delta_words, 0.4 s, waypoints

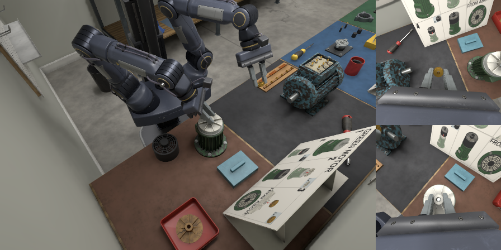R 25 627 528, 53 84 -9, -17 0 -99, 23. L 210 570 635, 26 85 -46, -95 15 -26, 25. Base. Camera 795, -7 78 62, 100 9 0

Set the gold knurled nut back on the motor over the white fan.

R down 6 tipaway 0 close 23 L right 0 close 8
